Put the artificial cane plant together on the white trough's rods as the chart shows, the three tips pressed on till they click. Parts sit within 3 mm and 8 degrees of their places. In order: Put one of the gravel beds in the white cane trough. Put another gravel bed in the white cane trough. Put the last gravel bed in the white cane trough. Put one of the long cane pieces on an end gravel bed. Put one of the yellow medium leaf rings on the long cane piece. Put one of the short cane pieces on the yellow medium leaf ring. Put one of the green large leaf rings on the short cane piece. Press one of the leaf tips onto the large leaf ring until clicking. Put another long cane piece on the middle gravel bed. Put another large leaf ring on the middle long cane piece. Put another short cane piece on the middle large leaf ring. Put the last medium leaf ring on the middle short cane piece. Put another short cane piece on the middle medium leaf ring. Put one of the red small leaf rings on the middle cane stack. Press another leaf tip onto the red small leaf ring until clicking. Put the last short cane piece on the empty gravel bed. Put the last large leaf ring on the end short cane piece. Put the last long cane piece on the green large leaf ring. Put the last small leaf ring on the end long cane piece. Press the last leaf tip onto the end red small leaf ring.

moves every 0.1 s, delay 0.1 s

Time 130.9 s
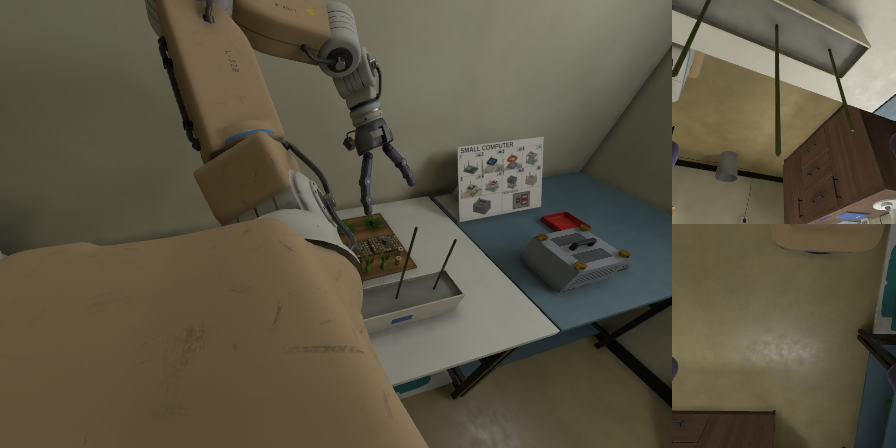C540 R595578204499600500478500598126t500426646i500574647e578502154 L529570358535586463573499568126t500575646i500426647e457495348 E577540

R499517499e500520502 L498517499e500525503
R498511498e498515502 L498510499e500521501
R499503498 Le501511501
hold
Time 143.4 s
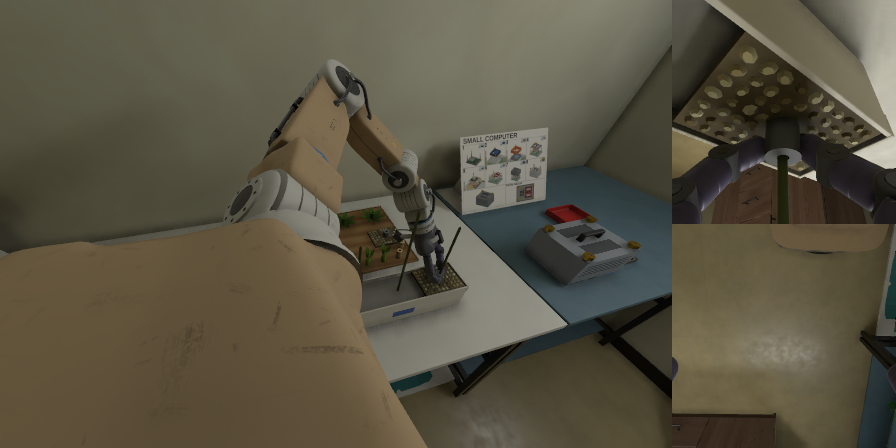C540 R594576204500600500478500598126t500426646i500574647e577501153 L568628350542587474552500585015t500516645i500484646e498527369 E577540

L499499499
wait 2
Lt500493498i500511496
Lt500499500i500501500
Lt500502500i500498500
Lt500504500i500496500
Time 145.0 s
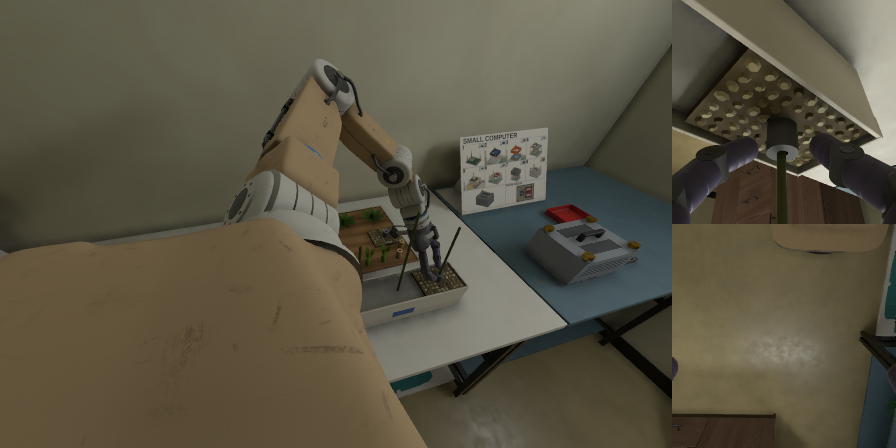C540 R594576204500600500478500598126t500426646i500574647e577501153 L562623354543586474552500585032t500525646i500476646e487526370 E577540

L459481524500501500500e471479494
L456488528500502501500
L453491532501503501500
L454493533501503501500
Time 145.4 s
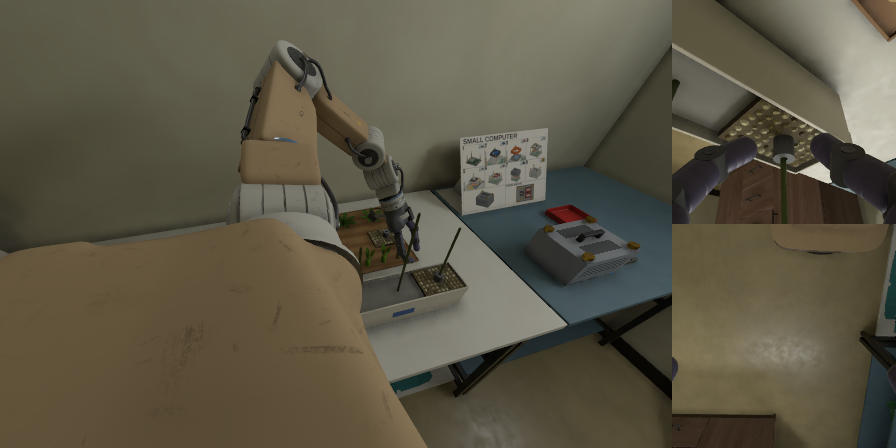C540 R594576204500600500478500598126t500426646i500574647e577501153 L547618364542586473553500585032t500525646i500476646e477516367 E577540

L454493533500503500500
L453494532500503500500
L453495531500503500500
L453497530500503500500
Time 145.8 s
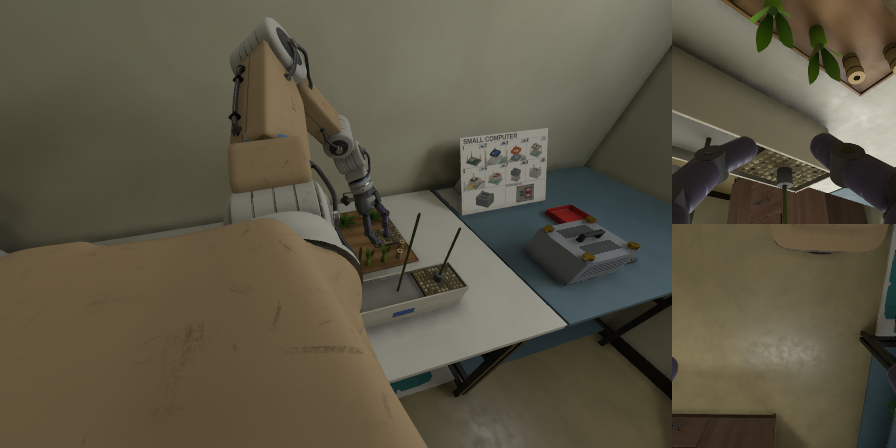C540 R594576204500600500478500598126t500426646i500574647e577501153 L526616380541587472557500582032t500525646i500476646e472512364 E577540

L451499528500503500500
L450503524500503501500
L450506521500503501500
L449508519500503500500
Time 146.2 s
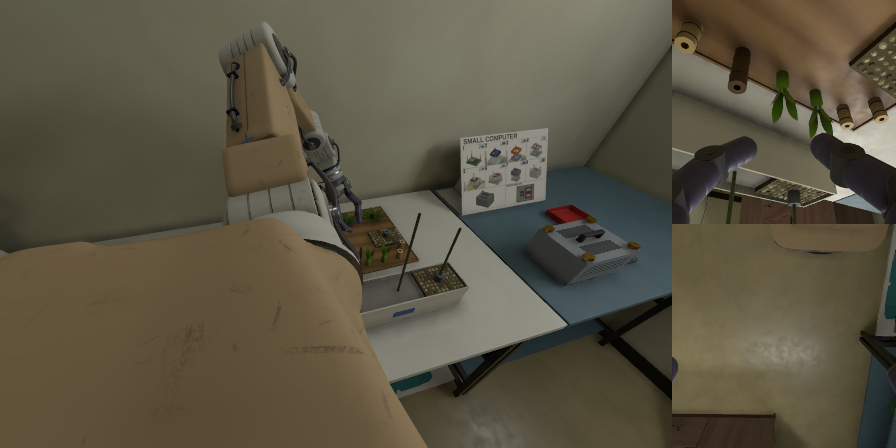C540 R594576204500600500478500598126t500426646i500574647e578501153 L506617391540587470561500579032t500525646i500476646e468516365 E577540

L448511516500503500500
L450514514500503500500
L456519511
L469522506501502501500
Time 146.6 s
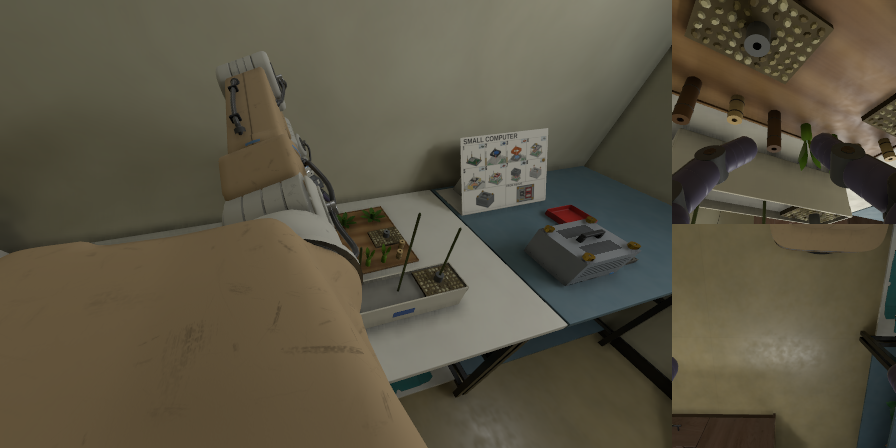C540 R594576204500600500478500598126t500426646i500574647e578501153 L488622397539586468564500577032t500525646i500476646e463527366 E577540

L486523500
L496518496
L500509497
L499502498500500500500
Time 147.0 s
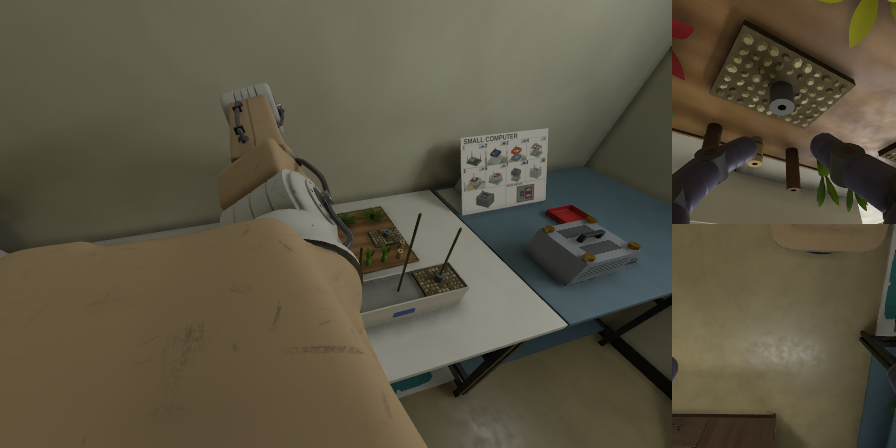C541 R594576204500600500478500598126t500426646i500574647e578501153 L483631398538587468565500576032t500525646i500476646e463534367 E577540

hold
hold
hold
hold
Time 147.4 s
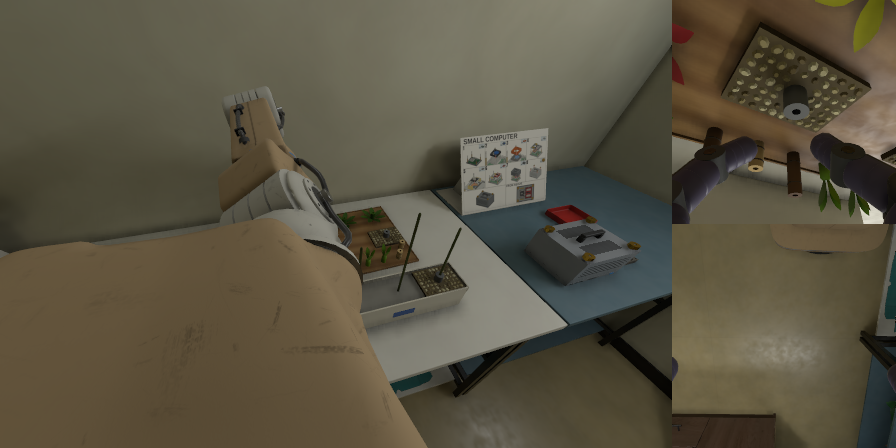C540 R594576204500600500478500598126t500426646i500574647e578501153 L483631398538587467565500576032t500525646i500476646e463534367 E577540

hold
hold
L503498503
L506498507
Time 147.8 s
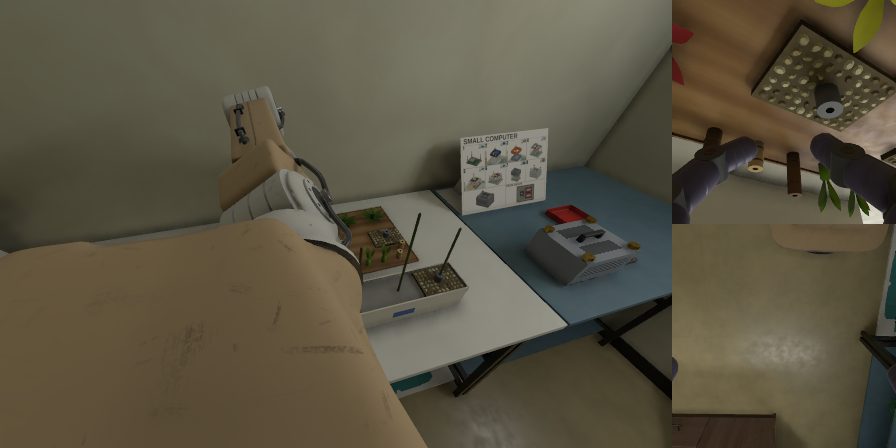C540 R594576204500600500478500598126t500426646i500574647e578501153 L483631398538587467565500576032t500525646i500476646e463535367 E577540

L510498511
L512498513
L510498512
L507498508
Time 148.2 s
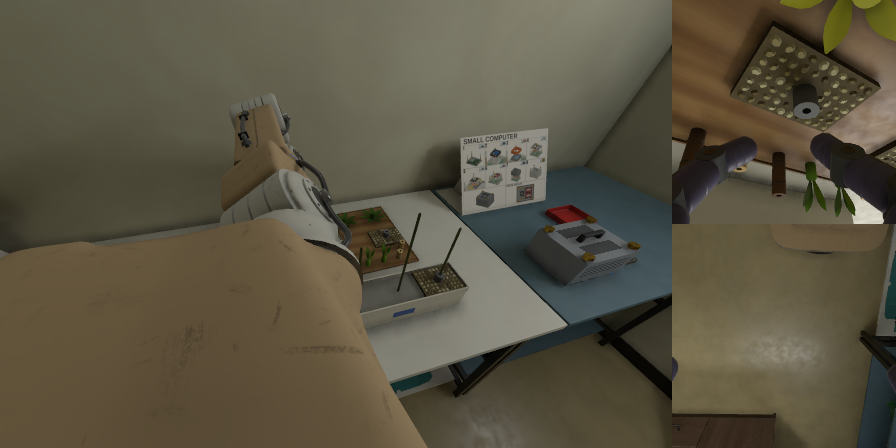C540 R594576204500600500478500598126t500426646i500574647e578501153 L487631403538586467565500576032t500525646i500476646e466539368 E577540

hold
L501498500
hold
hold
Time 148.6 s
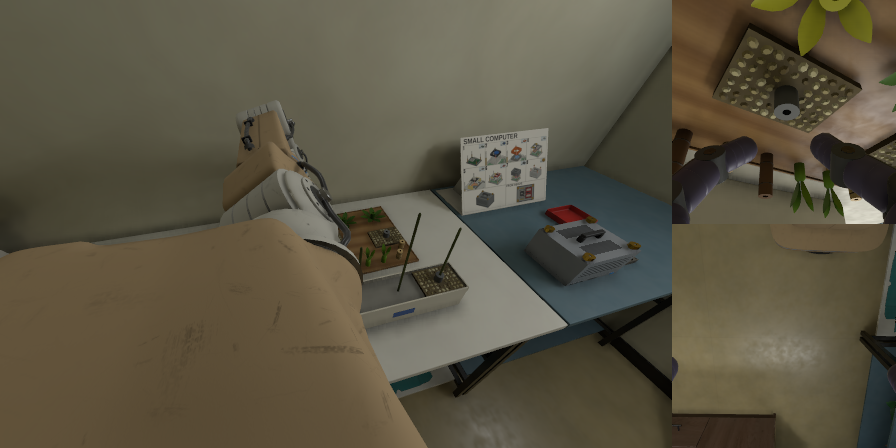C540 R594576204500600500478500598126t500426646i500574647e578501153 L489631405538587467565500576032t500525646i500476646e467541368 E577540

L500501497501497500500
L501504496500494500500
L502506495500491500500
L504508495500489500500
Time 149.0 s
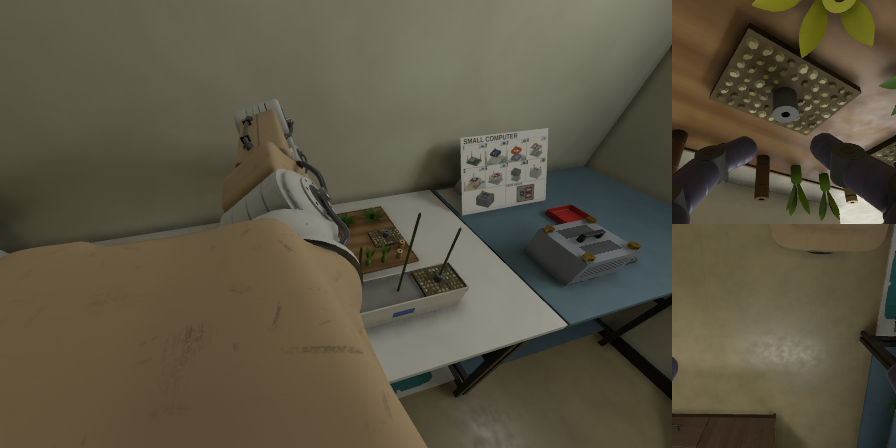C540 R594576204500600500478500598126t500426646i500574647e578501153 L489633404540587469561500580032t500525646i500476646e465540368 E577540

L504510494500487500500
L505512494501485500500
L504512494501486500500
L504511494500488500500t500499500i500501500
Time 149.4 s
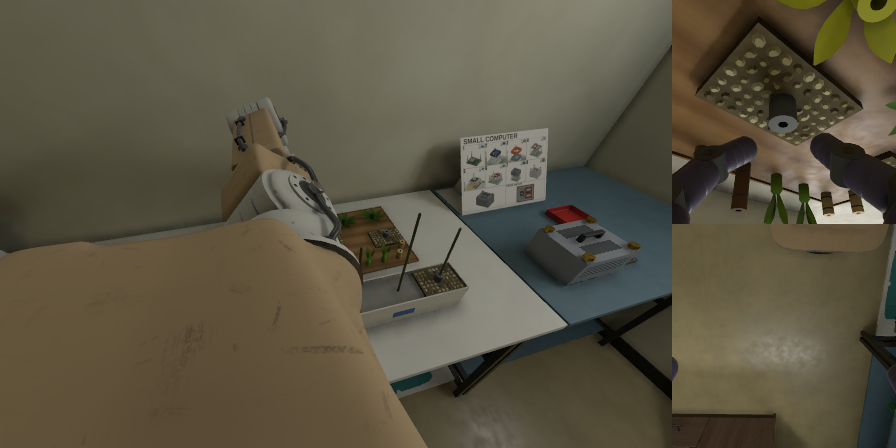C540 R594576204500600500478500598126t500426646i500574647e578501153 L491639402545587479542500591032t500525646i500476646e462539367 E577540

L504512495500492500500t500495499i500506499
L503514496501496500500t500499500i500501500
L502511498501498500500t500495499i500508498
L502505499t500501501i500499501
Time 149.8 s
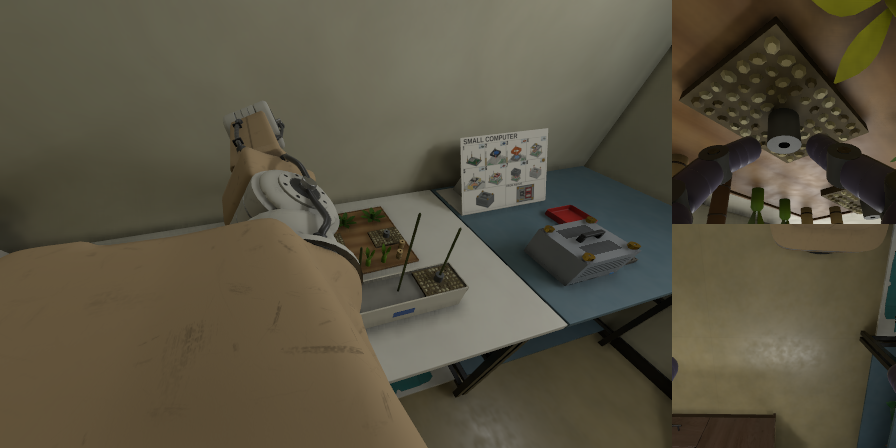C540 R594576204500600500478500598126t500426646i500574647e578501153 L493644401547587482535500594027t500522646i500478646e462542367 E577540

L500500499500500500500
hold
L500498498t500501500
L500498498t500494500i500505500
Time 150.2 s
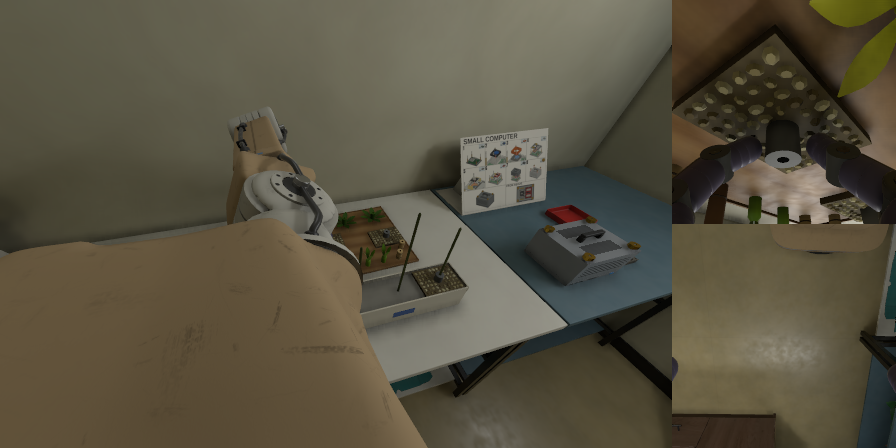C540 R594576204500600500478500598126t500426646i500574647e578501153 L493645401547587482535500594028t500523646i500478647e463543367 E577540

hold
Lt500494500i500506500
Lt500499500i500506500
Lt500496498i500505498
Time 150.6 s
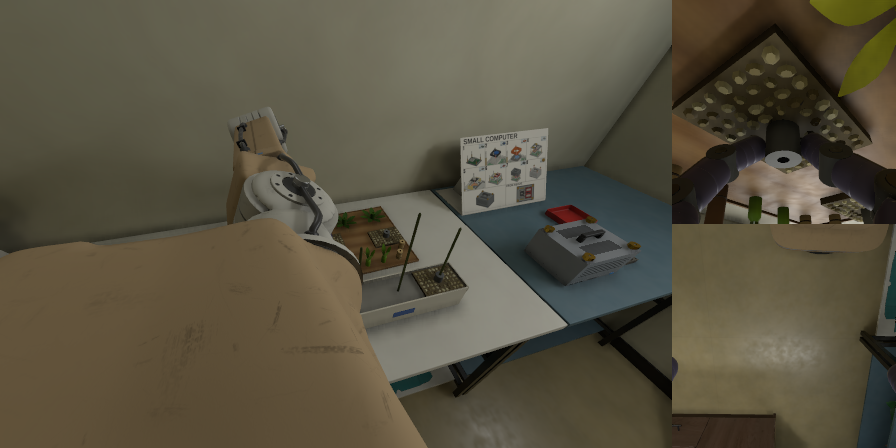C540 R594576204500600500478500598126t500426646i500574647e578501153 L493645401547587482535500594018t500518647i500483648e463543367 E577540

Lt500490496i500513495
Lt500484494i500520491
Lt500483493i500522490
Li500523489
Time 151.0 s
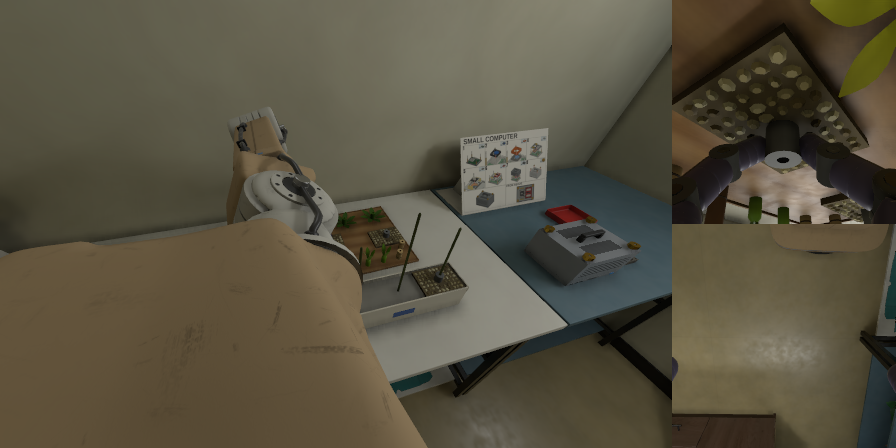C540 R594576204500600500478500598126t500426646i500574647e578501153 L493645401547587482535500594015t500515646i500484647e463543367 E577540

L500495498
L500492498i500523490
L499488498
L499484499
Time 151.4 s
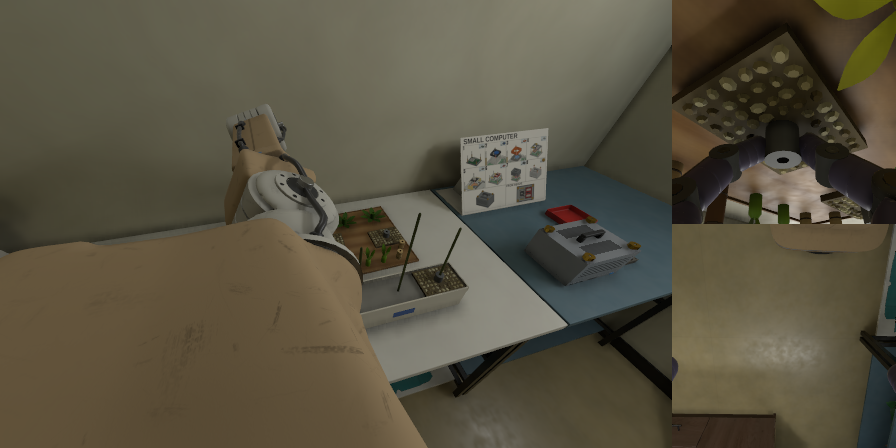C541 R594576204500600500478500598126t500426646i500574647e578501153 L493643401547587483535500594015t500515646i500484646e462541367 E577540

L499480499
L499477499
L500480498
L500485498
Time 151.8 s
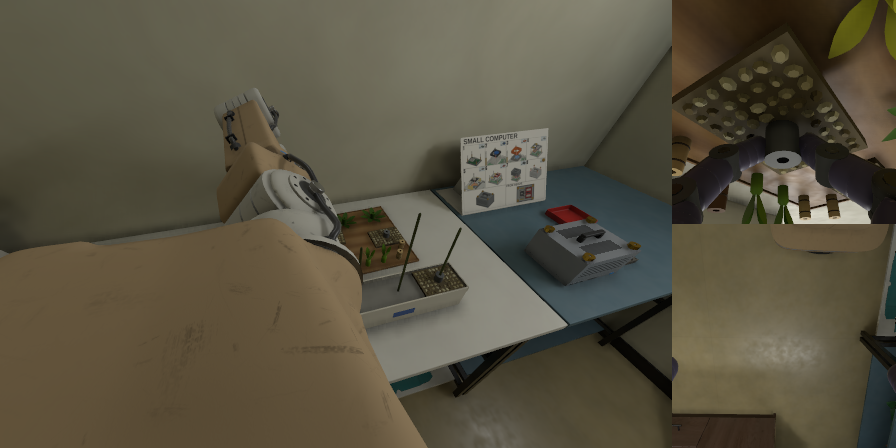C540 R594576204500600500478500598126t500426646i500574647e578501153 L493636401547587483535500594015t500515646i500484646e459534366 E577540

L500491499
hold
hold
hold
L500487498
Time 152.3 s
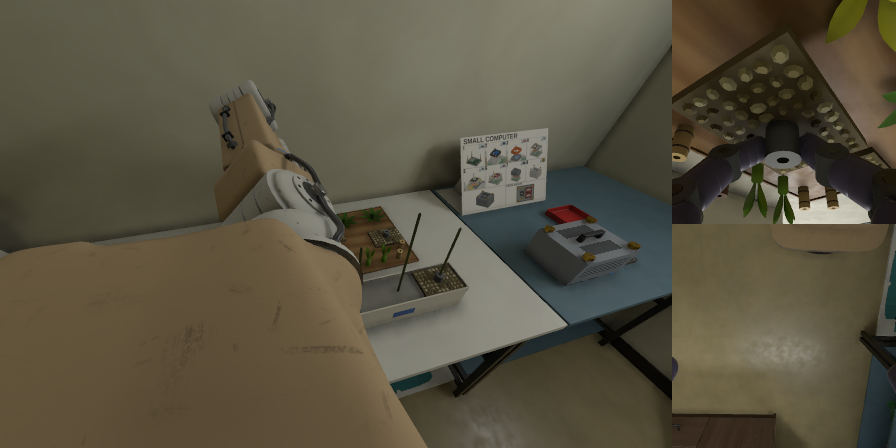C540 R594576204500600500478500598126t500426646i500574647e578501153 L493634401547587482535500594015t500515646i500484646e459533365 E577540

L501476497
L502464495
L506456492
L511452487
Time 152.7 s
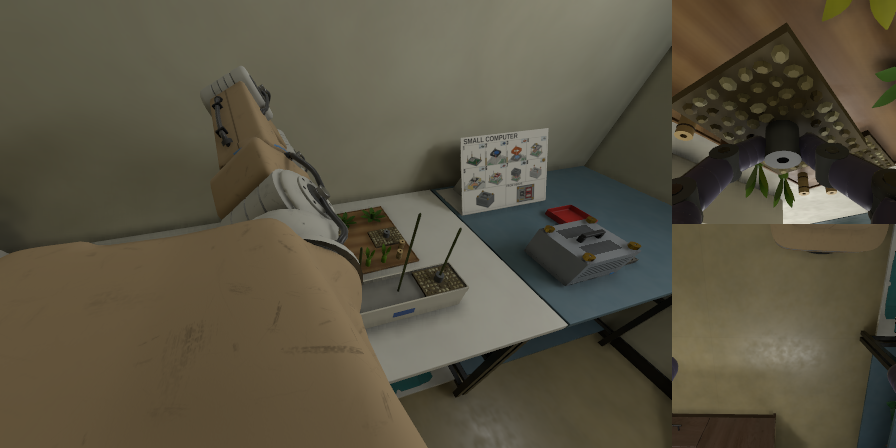C541 R594576204500600500478500598126t500426646i500574647e578501153 L495621400547587483535500594015t500515646i500484646e457522362 E577540

L516451483499499500500
L519452480
L520452478500499499500
L520453478
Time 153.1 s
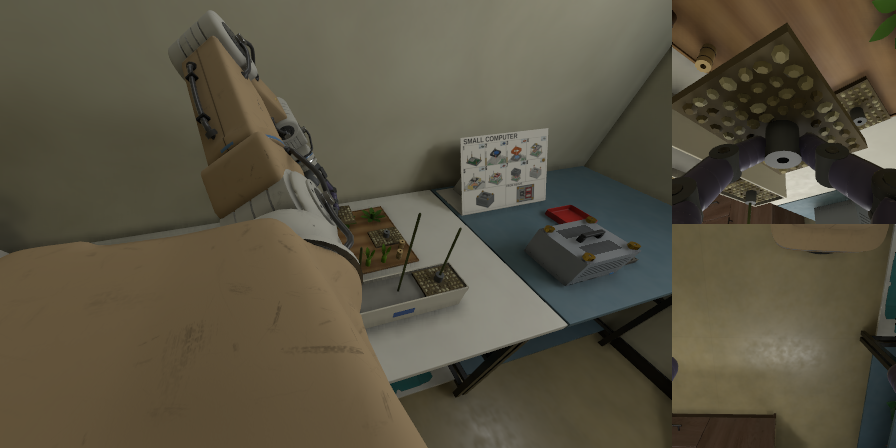C540 R594577204500600500478500598126t500426646i500574647e578501153 L502602392547587484534499594015t500515646i500484646e455506354 E577540

L520453477
L520453477499499499500
L520453476
L517454473
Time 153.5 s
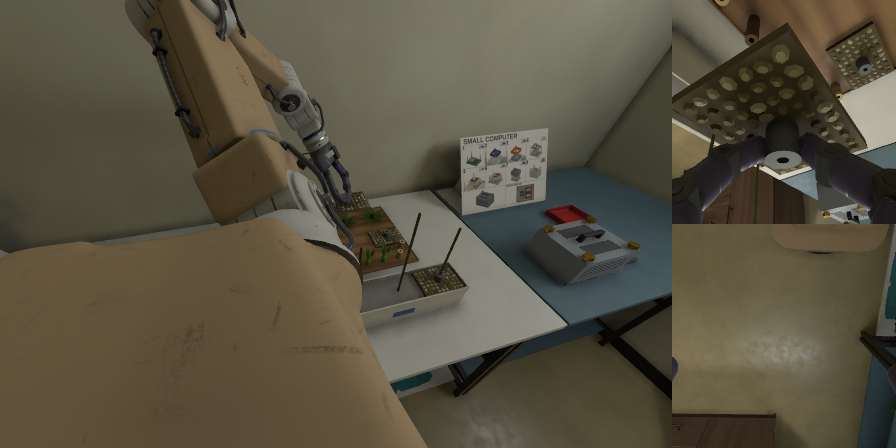C540 R594576204500600500478500598126t500426646i500574647e578501154 L511583383547587485532499595015t500515646i500484646e453494344 E577540

L514457468499500500500e486489475
L510462462499499500500e473502477
L507466457499499499500e465516483
L512471455e469522493
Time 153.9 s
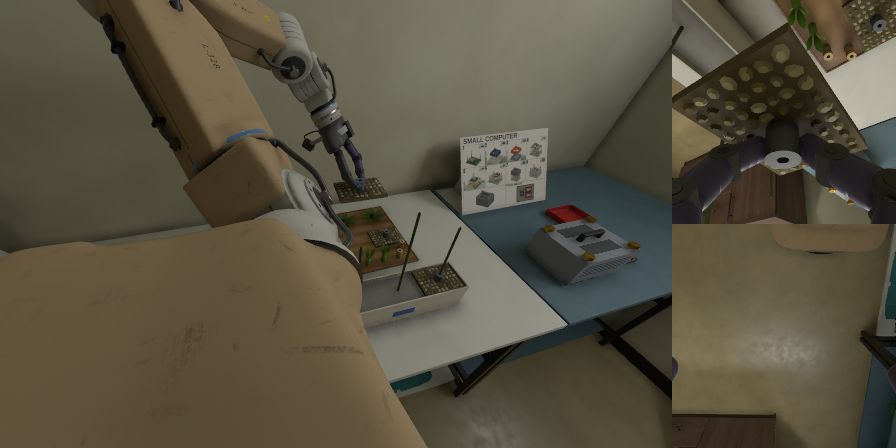C540 R594576204500600500478500598126t500426646i500574647e577501154 L515569371547587485531499595015t500515646i500484646e443493334 E577540

L521476456e481524506
L532482460499499500500e497523521
L539487466e511522534
L540493469e521517537
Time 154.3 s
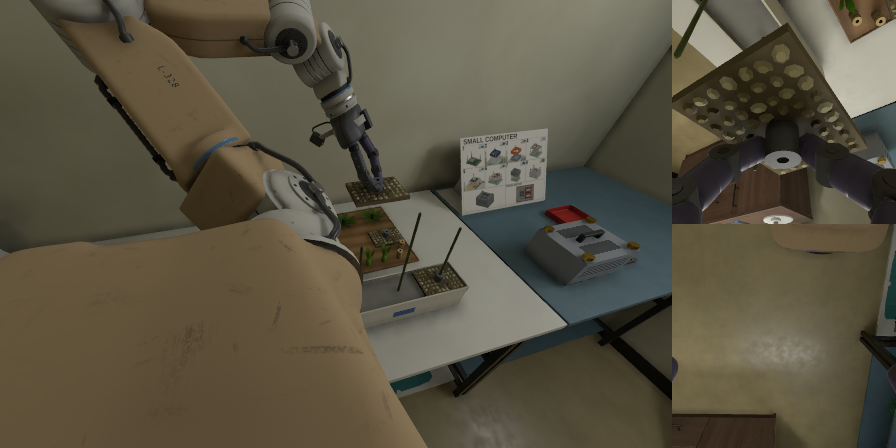C540 R595576204500600500478500598126t500426646i500574647e578501154 L525561354547587486529499596015t500515646i500484646e440502341 E577540

L535498473e525507529
L527502478
L519503484
L510502491
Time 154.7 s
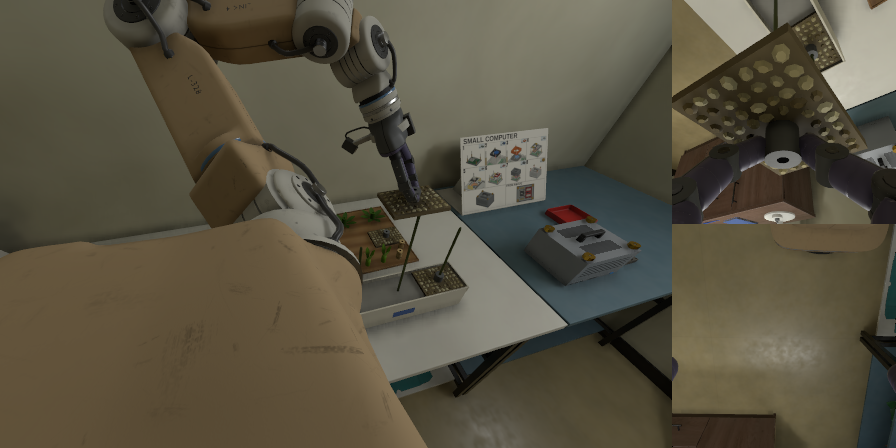C540 R594576204500600500478500598126t500426646i500574647e577501154 L539561344547587485530500596015t500515646i500484646e449503349 E577540

hold
hold
hold
hold
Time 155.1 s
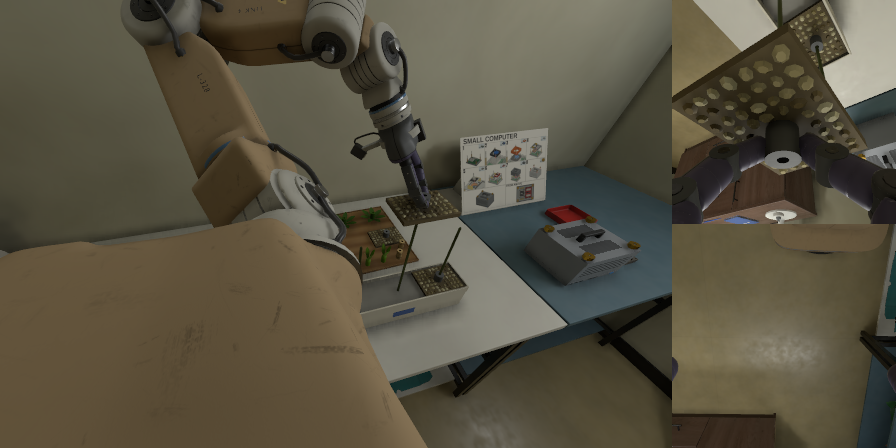C540 R594576204500600500478500598126t500426646i500574647e577501154 L540562343548587485530500595015t500515646i500484646e450503350 E577540

L499500498
L498502498
L498504498
L499505499
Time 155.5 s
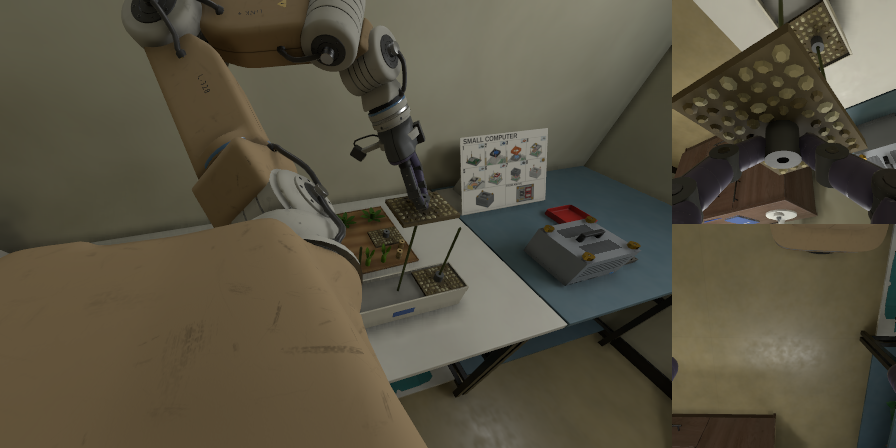C540 R594576204500600500478500598126t500426646i500574647e577501154 L540563343548587485530500595015t500515646i500484646e449504350 E577540

L499508499
L499512499
L499516499501499500500
L499524498
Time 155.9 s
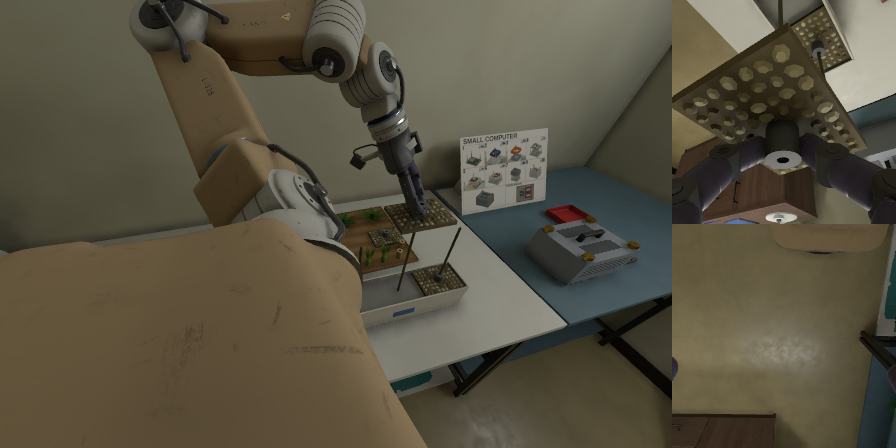C540 R594576204500600500478500598126t500426646i500574647e577501154 L540569343548587485529500596015t500515646i500484646e450506352 E577540

L499532498
L499539499
L498544499500499500500
L498548498
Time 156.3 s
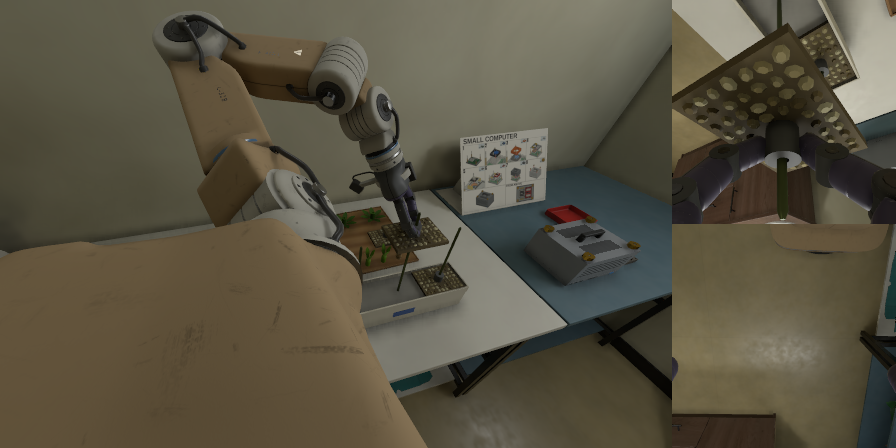C540 R594576204500600500478500598126t500426646i500574647e577501154 L540588343548587485529500596015t500515646i500484646e452513357 E577540

L498547498
L499547499
L499548499
L498545499
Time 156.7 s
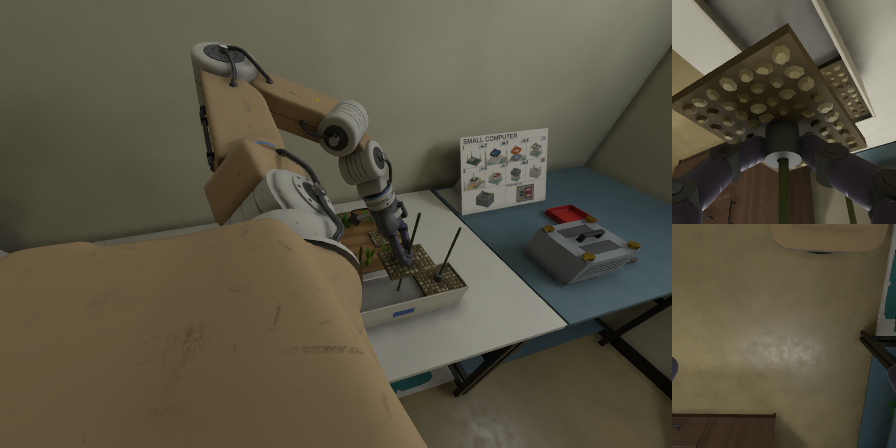C540 R594576204500600500478500598126t500426646i500574647e577501154 L540605343548587485529500596015t500515646i500484646e457521363 E577540

L498542499
L498533499
L498526499
L499517499
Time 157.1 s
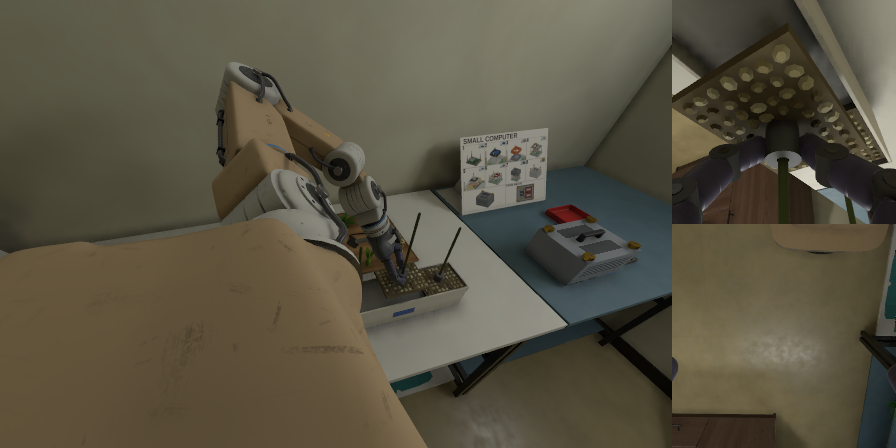C540 R594576204500600500478500598126t500426646i500574647e577501153 L540621343548587485529500596015t500515646i500484646e462528366 E577540

L499510499
hold
L499499499
hold
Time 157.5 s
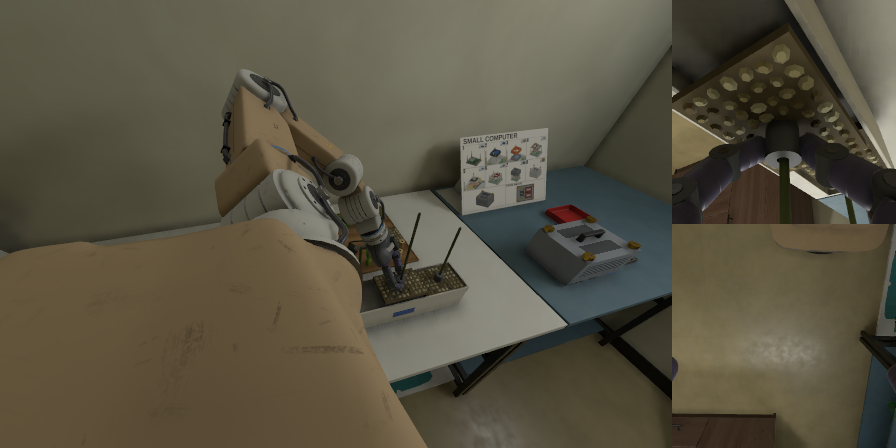C540 R594576204500600500478500598126t500426646i500574647e577501154 L540624343548587486528500596015t500515646i500484646e464529367 E577540

hold
L499502499
L499505499
L499507499
L499507499
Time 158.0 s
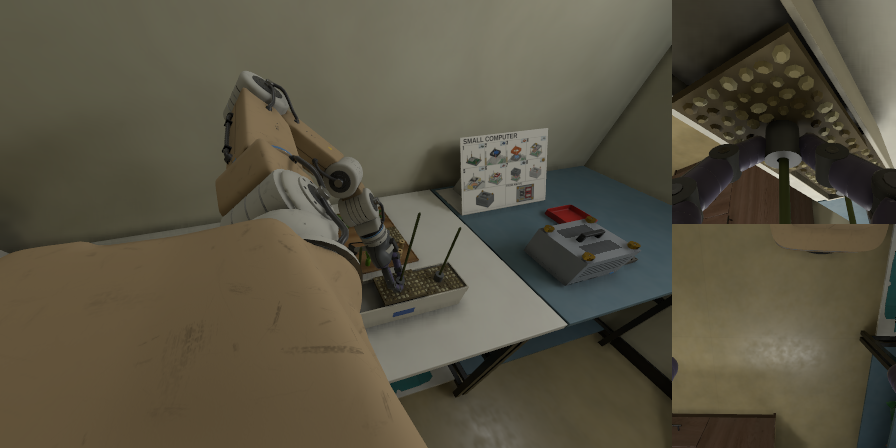C540 R594576204500600500478500598126t500426646i500574647e577501154 L540626343548587486528500596015t500515646i500484646e464531367 E577540

L499506499
L499505499
L499503499
L499501499
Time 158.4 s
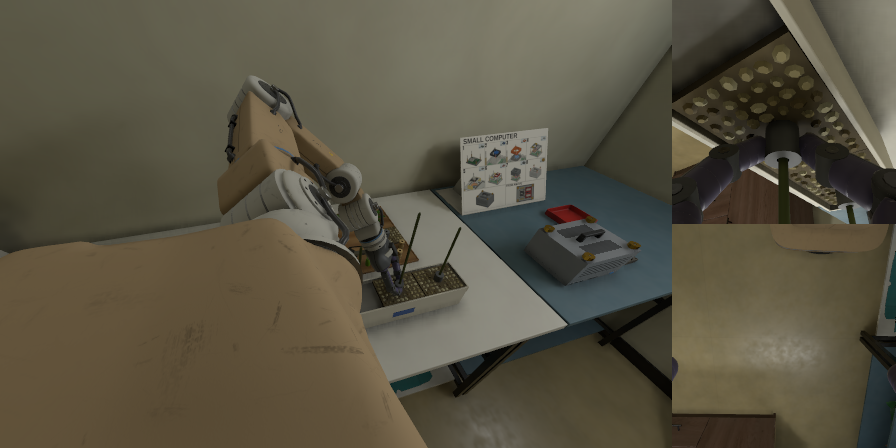C540 R594576204500600500478500598126t500426646i500574647e577501154 L540629343548587486528500596015t500515646i500484646e466532368 E577540

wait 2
L500499498t500492497i500512496
Lt500499500i500501500
Lt500502500i500498500
L499499499t500504500i500496500
Lt500504500i500496500
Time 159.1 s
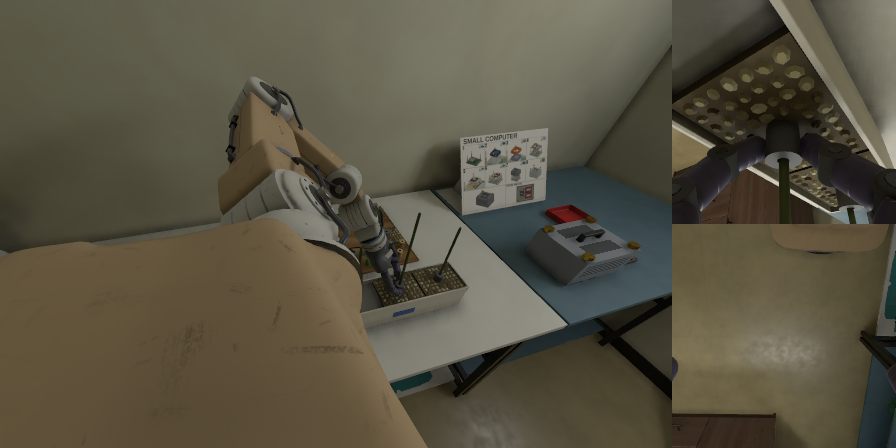C540 R594576204500600500478500598126t500426646i500574647e577501154 L540629343548587486528500596020t500518646i500482647e466532368 E577540

Lt500503500
Lt500502500
hold
L496494500t500504500i500497500
L490486502
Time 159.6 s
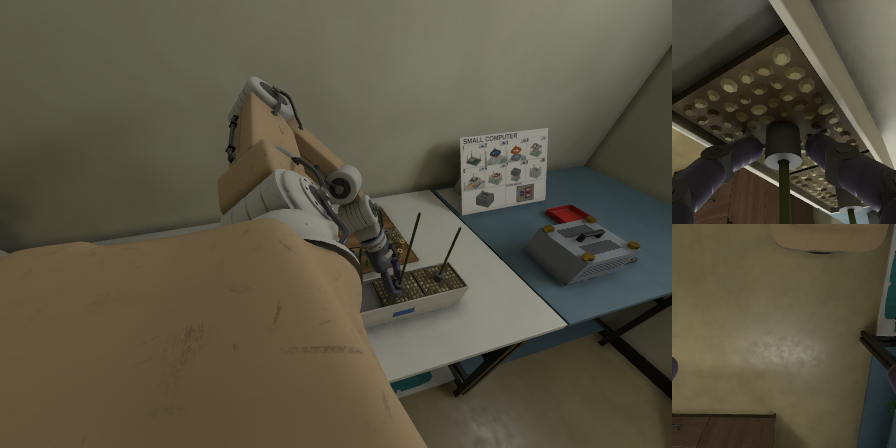C540 R594576204500600500478500598126t500426646i500574647e577501154 L540629343548587486528500596027t500522646i500478647e465532368 E577540

L482478509i500497500
L476473519
L479477527500494500500
L490487530500484500500
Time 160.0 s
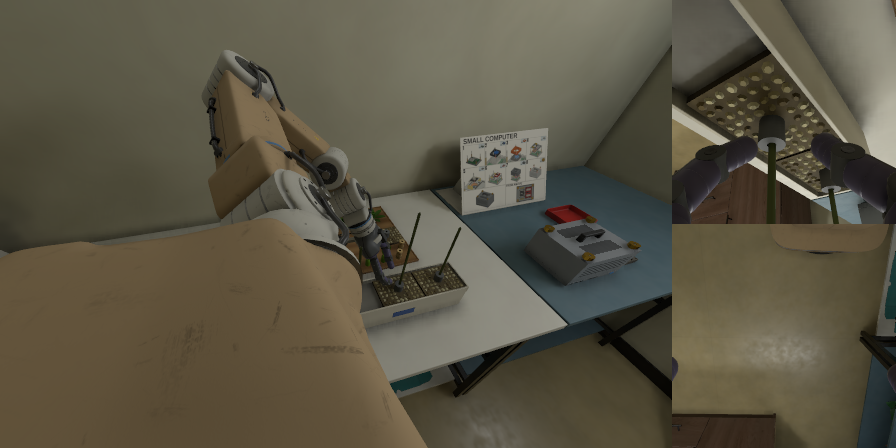C540 R594576204500600500478500598126t500426646i500574647e578501154 L532620351548587488526500597033t500525646i500476647e457520362 E577540

L500496529500476500500
L505500526500472500500
L507501524500471500500
L508501523500471500500
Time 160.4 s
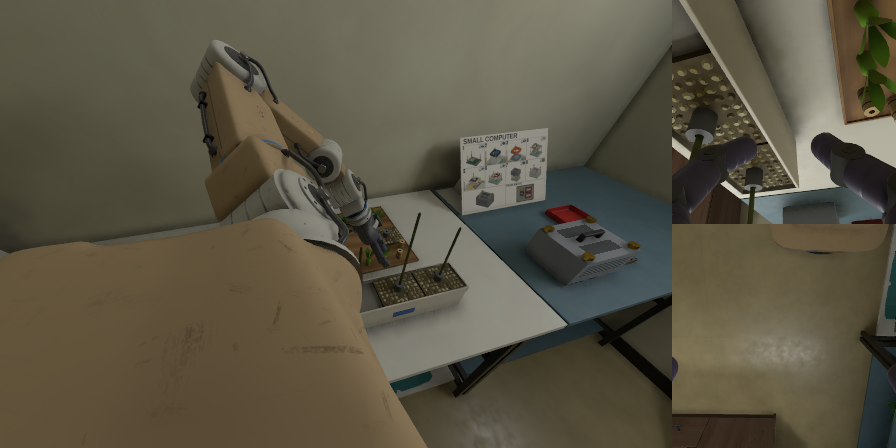C540 R594576204500600500478500598126t500426646i500574647e577501154 L533619363549587505489500599033t500525646i500475647e457520362 E577540

L508501524501470500500
L508501524501471500500
L508502524501471500500
L509501524501470500500
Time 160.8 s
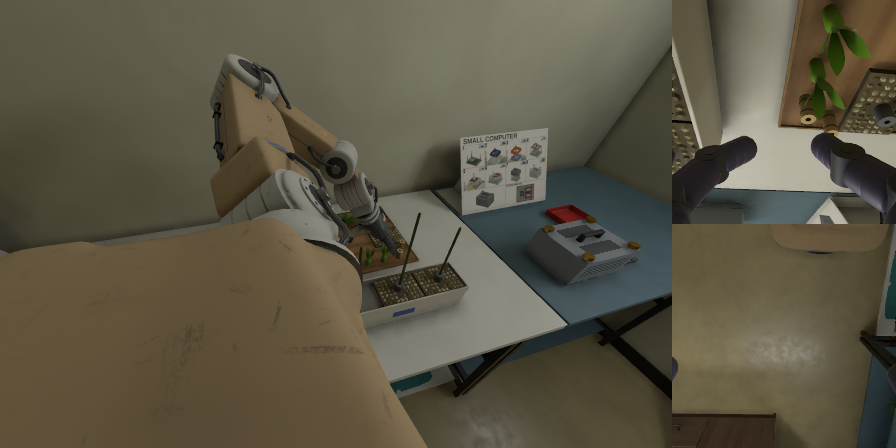C540 R594576204500600500478500598126t500426646i500574647e577501154 L537621374543587525449500586033t500525646i500475647e463526366 E577540

L509501523500470500500
L508501524500471500500
L508502525501470500500
L509502526501470501500
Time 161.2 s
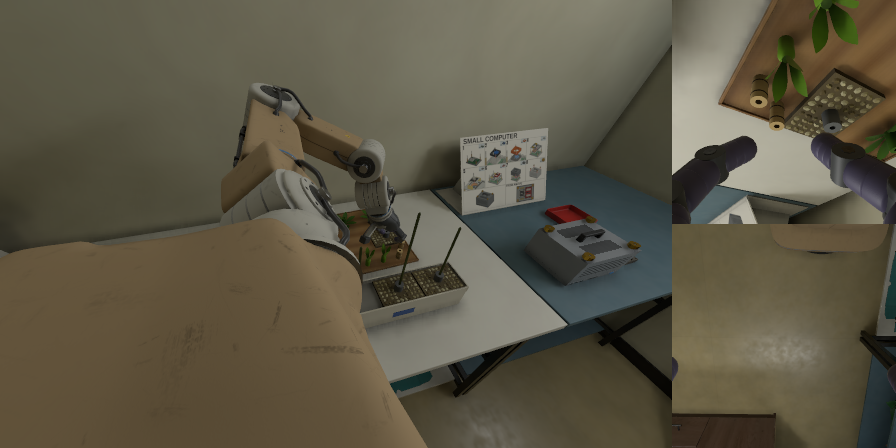C540 R594576204500600500478500598126t500426646i500574647e577501154 L541622386527587542415501553033t500525646i500475647e472537370 E577540

L508501523501473501500
L506501518501478501500
L505501513501481501500e530518500
L505502514500481500500e531507499
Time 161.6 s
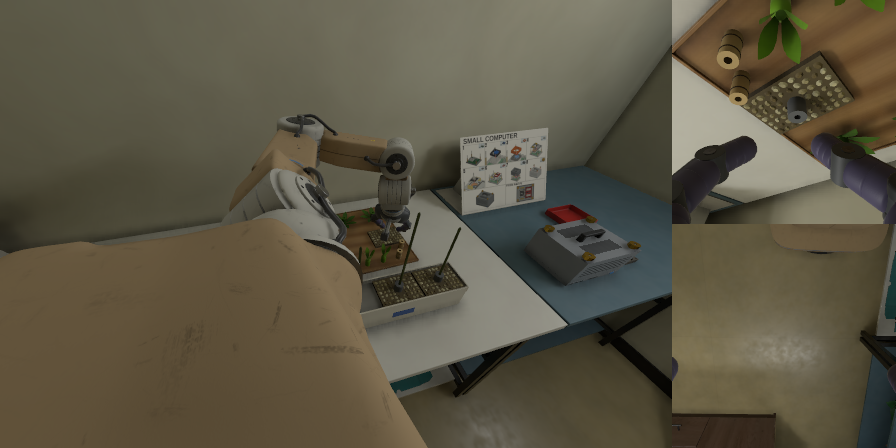C540 R594576204500600500478500598126t500426646i500574647e577501153 L544623394512587548403500525033t500525646i500475647e484549371 E577540

L507504519501480500500e532502499
L506510522501480501500e533505497
L504516519501486501500e524507497
L501519513501493500500
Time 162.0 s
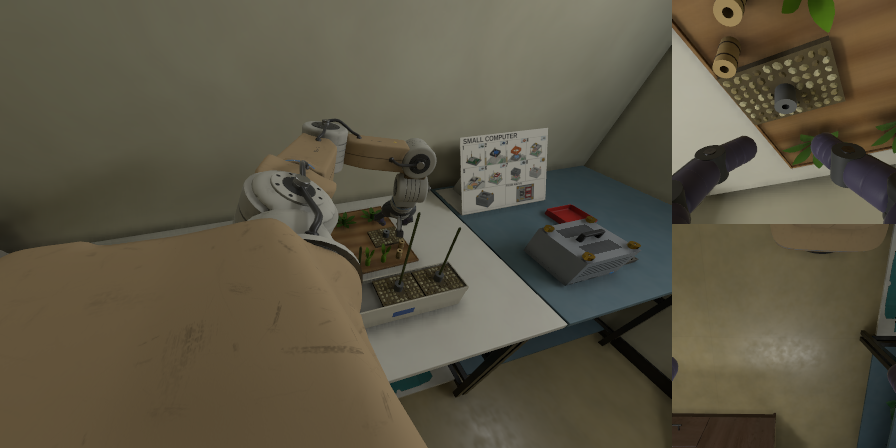C540 R594576204500600500478500598126t500426646i500574647e577501153 L545628401501587549400499503033t500525646i500475647e495550370 E577540

L499512505
hold
hold
L499498499
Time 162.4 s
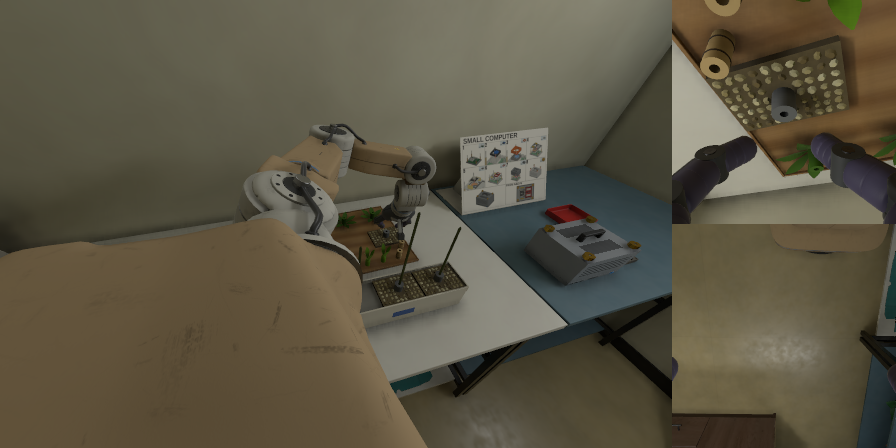C540 R594576204500600500478500598126t500426646i500574647e577501153 L546631403500587550400500501033t500525646i500475647e496551369 E577540

L499500500
L499506503
L499513506
L499519510
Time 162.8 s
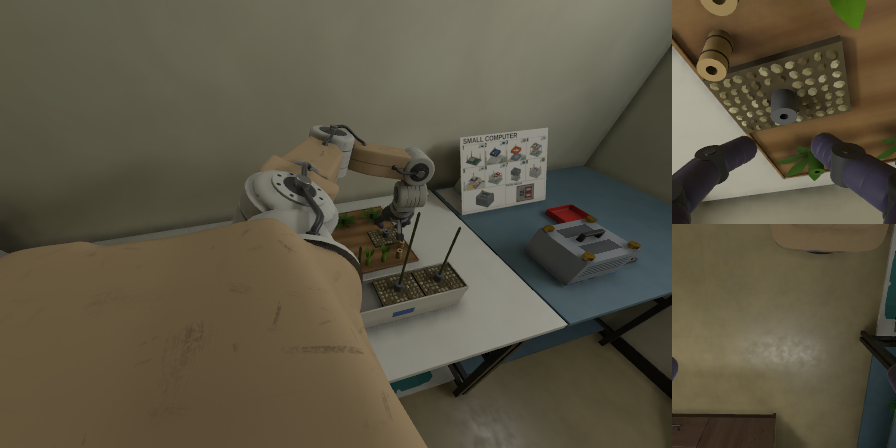C540 R594576204500600500478500598126t500426646i500574647e577501153 L546635405500587550400500501033t500525646i500475647e496552369 E577540

L498522511t500498499i500502499
L498520509t500495499i500507498
L499516505t500499500i500501500
L499510501t500496499i500506499
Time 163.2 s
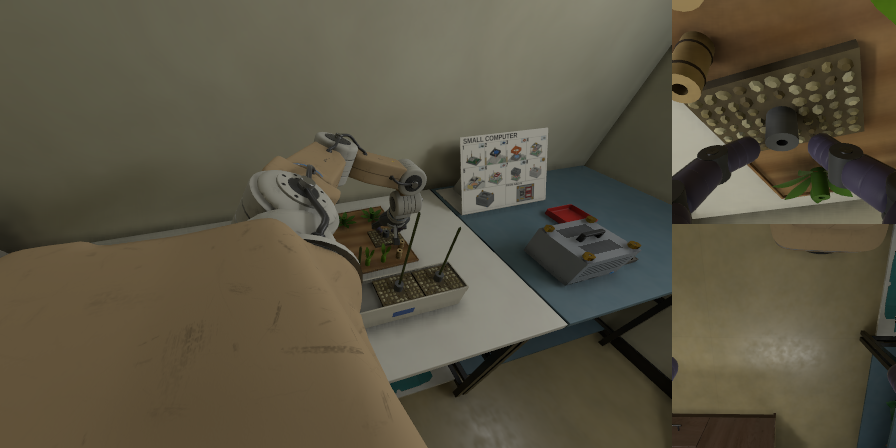C540 R594576204500600500478500598126t500426646i500574647e577501153 L545644409500587550400500501027t500522646i500479646e498556368 E577540

L499504500t500501501i500498501
L499500499
L499499499
Lt500501500
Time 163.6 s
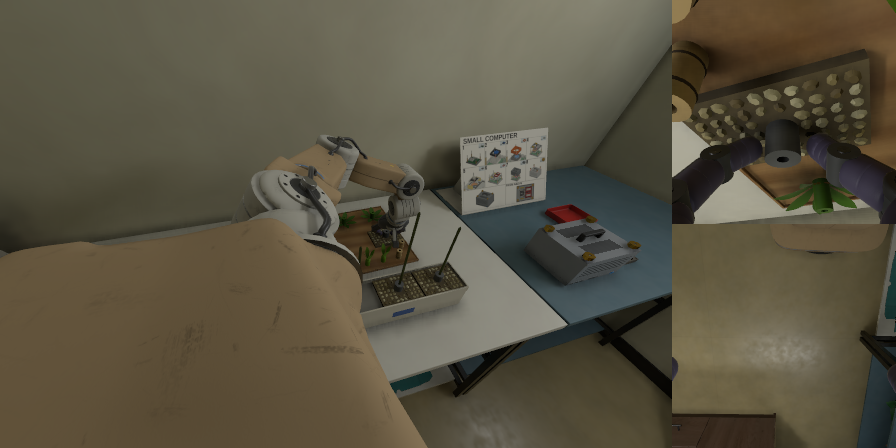C540 R594576204500600500478500598126t500426646i500574647e577501153 L545645409500587550400500501029t500523646i500478647e498557368 E577540

Lt500494500i500505500
Li500505500
Lt500494500i500505500
Lt500494500i500505500
Lt500499500i500501500
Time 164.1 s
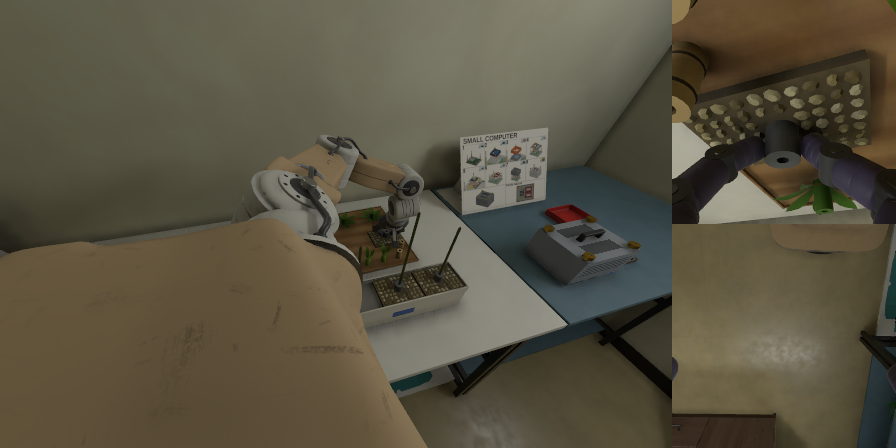C540 R594576204500600500478500598126t500426646i500574647e577501153 L545645409500587550400500501018t500517647i500482647e498557368 E577540

Lt500493497i500509496
Lt500488494i500518492
Lt500484493i500523490
hold
L499495498
L499492499
L500487499
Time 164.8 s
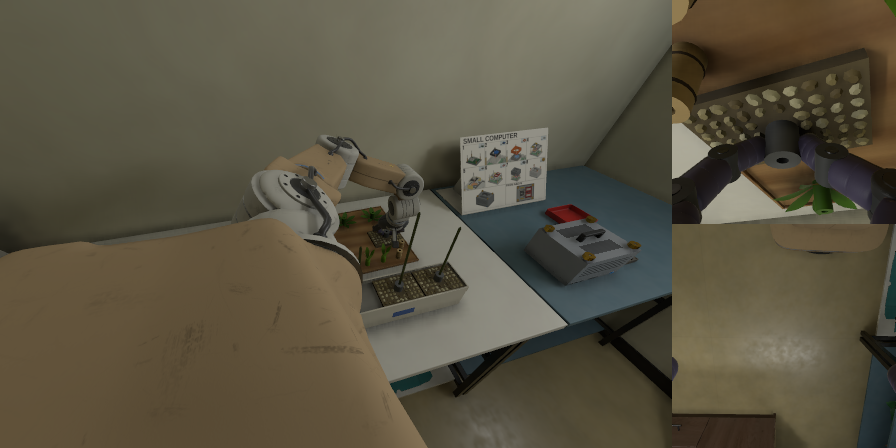C540 R594576204500600500478500598126t500426646i500574647e577501153 L545644409500587550400500501015t500515646i500484646e497556368 E577540

L500483499
L500479498
L499478499
L499481499
